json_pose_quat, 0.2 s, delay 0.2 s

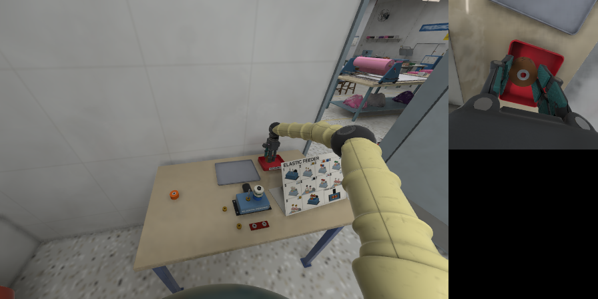R 977 -365 98, -1 0 -100, 99 16 -1, 48. Camera 139 -4 785, 81 -3 -59, -4 -100 0
{"arm": {"position": [0.977, -0.365, 0.098], "rotation": [0.006, -0.648, -0.761, 0.003], "gripper": 0.048}}

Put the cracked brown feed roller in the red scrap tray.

{"arm": {"position": [1.006, -0.383, 0.082], "rotation": [-0.002, -0.648, -0.761, 0.001], "gripper": 0.030}}
